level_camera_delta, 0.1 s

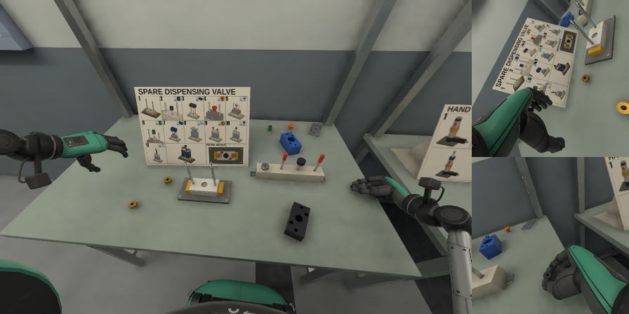R 426 487 315, -64 64 42, 57 4 82, 4, tips 15 34 124, 16 61 125, 7 44 66, -10 41 58, -21 40 53. L -408 375 343, -16 94 29, -72 10 -69, 70, tips 15 -5 125, 21 -89 126, 4 -89 125, -12 -90 122, -28 -91 109. Base. Head 6 41. Camera 503, -1 72 69, 100 1 0

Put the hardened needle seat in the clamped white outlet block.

R497484500500499500496t502518494i501483494m500500498r500501499l500500499 L500500500500500500501t500500500i500500500m500500500r500500500l500499500
